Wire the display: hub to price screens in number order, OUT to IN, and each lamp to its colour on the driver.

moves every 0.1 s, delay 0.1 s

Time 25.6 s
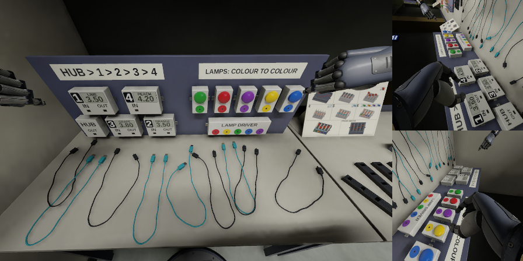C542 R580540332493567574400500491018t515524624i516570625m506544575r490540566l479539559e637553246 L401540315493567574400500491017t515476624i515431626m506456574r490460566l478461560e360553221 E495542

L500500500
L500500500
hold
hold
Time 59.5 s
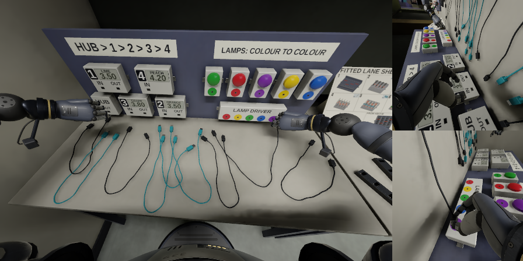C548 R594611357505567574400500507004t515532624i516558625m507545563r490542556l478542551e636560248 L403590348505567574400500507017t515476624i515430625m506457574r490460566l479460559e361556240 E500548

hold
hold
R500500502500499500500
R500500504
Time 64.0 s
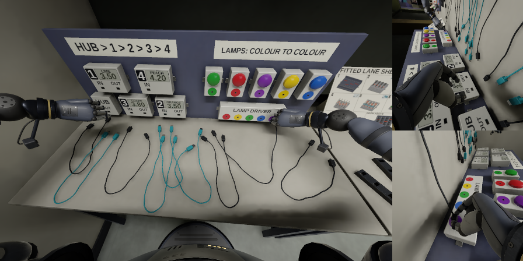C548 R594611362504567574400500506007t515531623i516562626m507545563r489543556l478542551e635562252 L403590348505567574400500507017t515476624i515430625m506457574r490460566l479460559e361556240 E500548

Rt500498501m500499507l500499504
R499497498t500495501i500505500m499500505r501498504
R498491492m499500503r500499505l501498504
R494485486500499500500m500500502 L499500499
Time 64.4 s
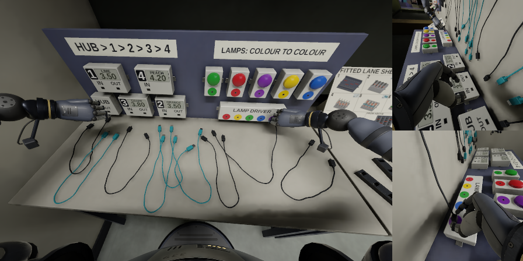C548 R594611362504567574400500506013t515527624i515567625m507543569r490540561l478541555e635562252 L403590348505567574400500507017t515476624i515430625m506457574r490460566l479460559e361556240 E500548

R484481482500497500500m500500502r500501503l501499503
R472483481500495500500m500500502r500500502
R461492485500493500500m500500502l500500501 L500500500
R454500490500492500500m500500502r500500501l500500501
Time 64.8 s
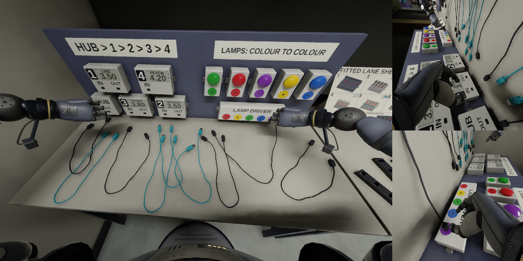C548 R587604355501567574400500502018t515524624i515570625m506543571r490540565l479539559e637559247 L403590348505567574400500507017t515476624i515430625m506457574r490460566l479460559e361555240 E500548

R451505495500491500500m500500502
R451507497500491500500
R452507498500492500500 L501500501
R452507498500492500500m500501501e491510526
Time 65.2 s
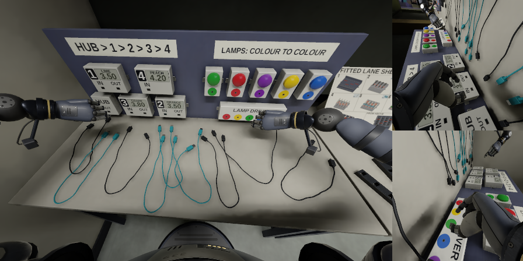C548 R566605352492567574401500489018t515524624i515570625m506543574r490540566l478539560e635562254 L403590348505567574400500507017t515476624i515430625m506457574r490460566l479460559e361555240 E500548

R451507498500492500500e489507529
R451506497500492500500
R451506496500491500500
R453507496500492500500
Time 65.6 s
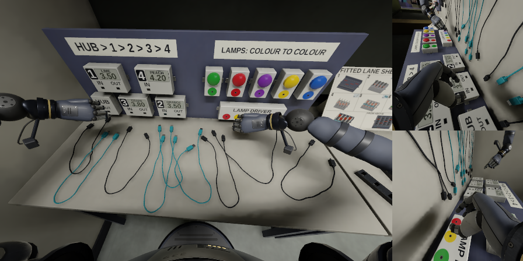C548 R545608350484567573402501478018t515524624i515570625m506544574r490540566l478539560e630566266 L403590348505567574400500507017t515476624i515430625m506457574r490460566l479460559e361556240 E500548

R456509497500494501500
R463511498500496501500
R476514500500498500500
R489513501
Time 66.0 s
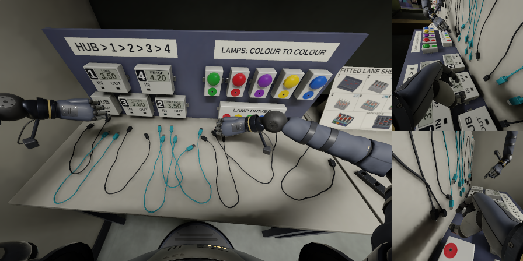C548 R526612349477567571405500469018t515524624i515570625m506544574r490540566l478539560e623572278 L403590348505567574400500507017t515476624i515430625m506457574r490460566l479460559e361556240 E500548

R497507500
R500502500
R500500500
L499500499
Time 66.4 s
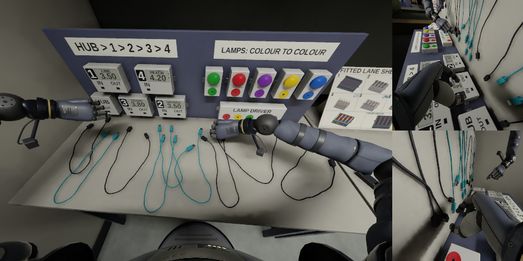C548 R523615349476567571405500468018t515524624i515570625m506544574r490540566l478539560e621574280 L403590348505567574400500507017t515476624i515430625m506457574r490460566l479460559e361556240 E500548

hold
hold
R499504503
R498509505
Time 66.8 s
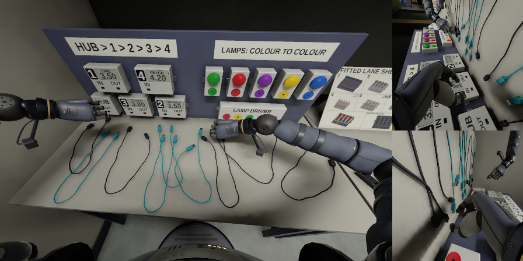C548 R523615350476567571405500468018t515524624i515570625m506544574r490540566l478539560e621574280 L403590348505567574400500507017t515476624i515430625m506457574r490460566l479460559e361555240 E500548

R498513506
R498514506t500504500i500497500
R499513504t500505500e497503503 L501500500
R500511501i500497500e499501501
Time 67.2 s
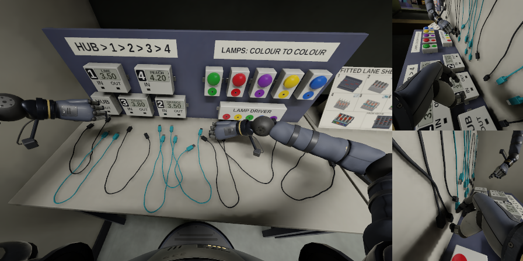C548 R522620352476567571405500468017t515524624i515570625m506544574r490540566l478539560e619576281 L403590348505567574400500507017t515476624i515430625m506457574r490460566l479460559e361555240 E500548

R501506500500501500500t500504500i500497500
Rt500504500i500497500 L500499500
Ri500496500
R500500500t500504500i500496500
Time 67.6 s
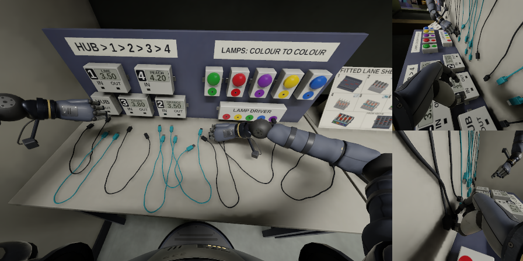C548 R522623352477567571405500469010t515530624i515566625m506544574r490540566l478539560e618577281 L403590348505567574400500507017t515476624i515430625m506457574r490460566l479460559e361556240 E500548

Rt500504500i500496500
Rt500504500i500496500
Rt500502499i500498499
R499500500t501508497i501492497m500500498r500500498l501500499
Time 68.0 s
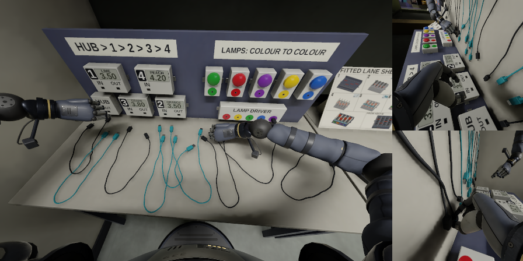C548 R522623352477567571405500469005t515533625i515563626m506544575r490540566l478539560e618577281 L403590348505567574400500507017t515476624i515430625m506457574r490460566l479460559e361556240 E500548

R500495500t501514495i502486495m500500497r500500497l501500497
R501487500t502516495i503485495m500500497
R504477500500501501500m500500497r500500497l501500497
R510468500500504500500m500500497r500500497
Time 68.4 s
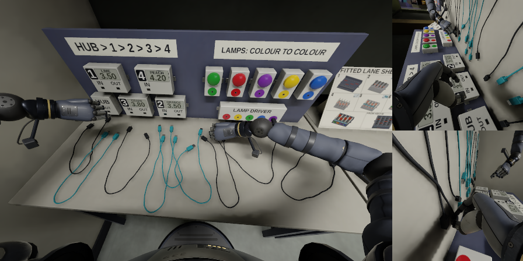C548 R522621352477567571405500469003t515535624i516561625m507544572r490540563l479539557e619576281 L403590348505567574400500507017t515476624i515430625m506457574r490460566l479460559e361556240 E500548

R518462500500507500500m500500497l500500498
R525461500500509500500m500500497r500500497l500500498
R531463500500509500500
R535466500500509500500m500500497r500501497l500501498
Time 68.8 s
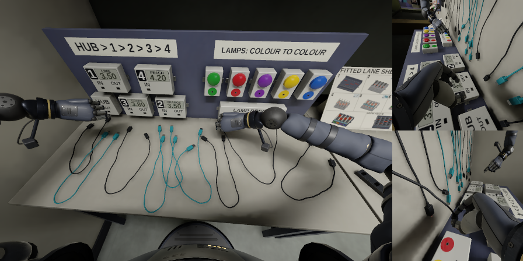C548 R530606352483567573403500478002t515535624i517561625m507544568r490540560l479539555e624569277 L403590348505567574400500507017t515476624i515430625m506457574r490460566l479460559e361556240 E500548

R537468500500510500500
R538470500500510500500m500500497l500501498
R538471501500510500500m500500497r500501498
R538470501500509500500
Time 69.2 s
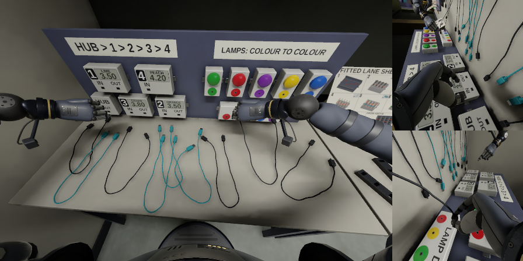C548 R546592352494567574400500492002t515535624i517561625m507544565r490541558l479540552e630562267 L403590348505567574400500507017t515476624i515430625m506457574r490460566l479460559e361556240 E500548

R536471503499508500500
R533472507500507500500m500501499r499502499l500501499
R524479512500505500500e503491495
R513489516
